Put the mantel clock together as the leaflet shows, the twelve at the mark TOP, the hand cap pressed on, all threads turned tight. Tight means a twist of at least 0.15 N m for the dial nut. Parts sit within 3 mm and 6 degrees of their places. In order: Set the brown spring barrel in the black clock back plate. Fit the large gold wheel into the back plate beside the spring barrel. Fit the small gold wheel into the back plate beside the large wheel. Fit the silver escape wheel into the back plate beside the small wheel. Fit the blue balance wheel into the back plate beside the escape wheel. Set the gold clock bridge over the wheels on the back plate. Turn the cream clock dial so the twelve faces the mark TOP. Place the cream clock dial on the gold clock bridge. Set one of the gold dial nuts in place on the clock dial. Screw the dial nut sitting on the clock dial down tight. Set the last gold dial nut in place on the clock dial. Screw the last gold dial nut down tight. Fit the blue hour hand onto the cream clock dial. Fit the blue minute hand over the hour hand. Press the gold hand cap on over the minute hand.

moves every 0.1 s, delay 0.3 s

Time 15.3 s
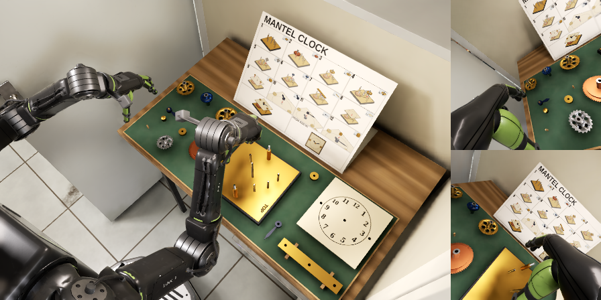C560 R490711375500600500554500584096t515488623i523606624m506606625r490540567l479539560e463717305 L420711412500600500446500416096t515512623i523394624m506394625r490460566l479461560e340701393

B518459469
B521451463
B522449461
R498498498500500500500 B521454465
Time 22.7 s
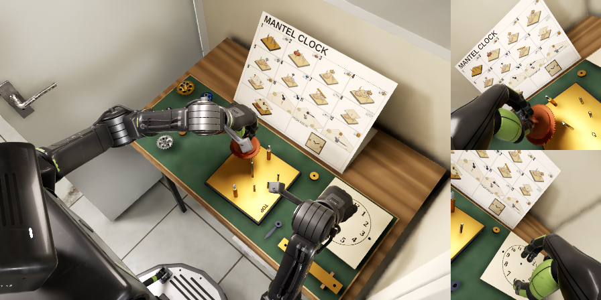C560 R540717327500600499568501573042t515518624i524575625m506575625r490540566l479539560e500724264 L496713379499600500432500427004t515463624i524442626m506446625r490457556l478458551e414696383

Le499501500
L499498499
L499498499
L499499499
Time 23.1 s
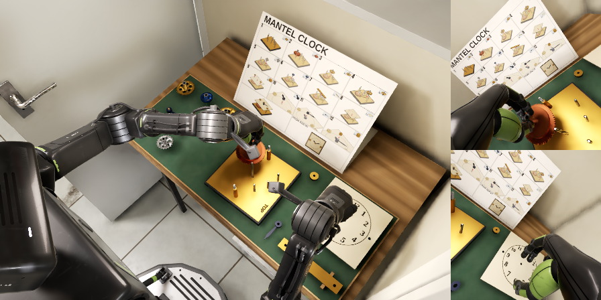C560 R540717327500600499568501573042t515518624i524575625m506575625r490540566l479539560e500724264 L498718379500600500432500427004t515464624i524443625m506446625r490457556l478458551e412697384

L498502499
L497506498m500502499
L498507499
L499506499
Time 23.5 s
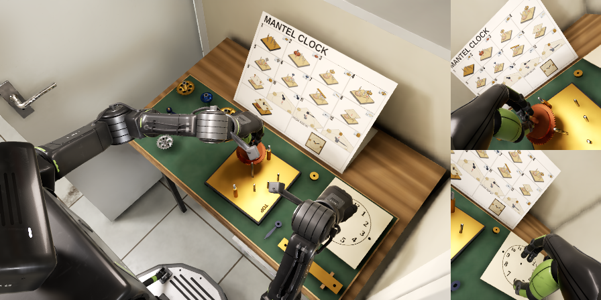C560 R540717327500600499568501573042t515518624i524575625m506575625r490540566l479539560e500724264 L498718378500600500432500427004t515464624i524443625m506446625r490457556l478458551e412697384

L499503500
hold
hold
hold
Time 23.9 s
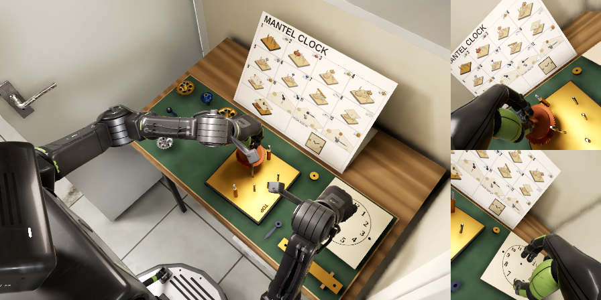C560 R540717327500600499568501573042t515518624i524575625m506575625r490540566l479539560e500724264 L498722378500600500432500427004t515464624i524443625m506446625r490457556l478458551e411699383

hold
hold
L498497500
hold
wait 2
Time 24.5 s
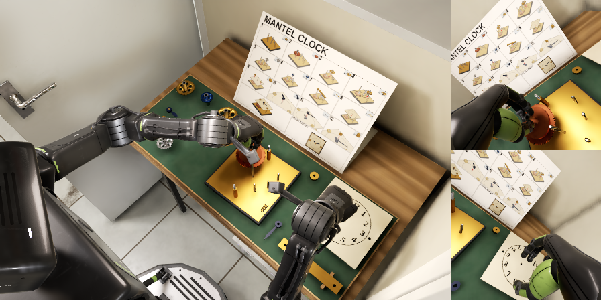C560 R540717327500600499568501573042t515518624i524575625m506575625r490540566l479539560e500724264 L497722378500600500432500427004t515464624i524443625m506446625r490457556l478458551e411699383

L498503499
L498508499
L498515499
L499519500t502491497i498508497m500501499
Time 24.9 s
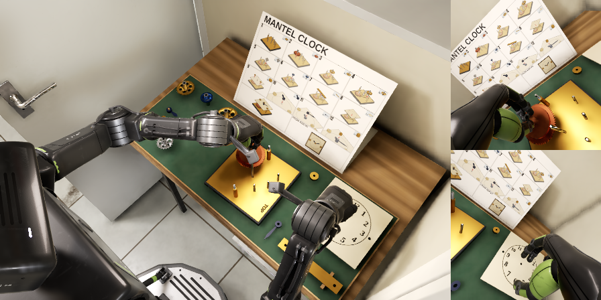C560 R540717327500600499568501573042t515518624i524575625m506575625r490540566l479539560e500724264 L497723378500600500432500427004t515464624i524443625m506446625r490457556l478458551e411699383

L498516499t501497499i499503499m500501500
L498509499t500501500i500499500m500499500
L499502500t500503500i500497500m500497500
Lt500505500i500495500m500495500
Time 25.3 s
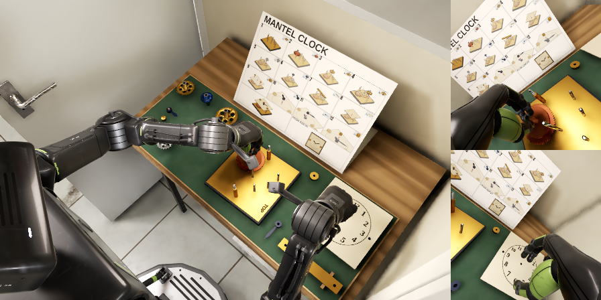C560 R540717327500600499568501573042t515518624i524575625m506575625r490540566l479539560e500724264 L497731378500600500432500427005t515464624i524442625m506445625r490457556l478458551e409703382

L499500499t501508500i500492500m500489500r500502504l501502502
Lt501505500i500495500m500492500l500501502
Lr500502507l501502505
Lr500500504l500500504
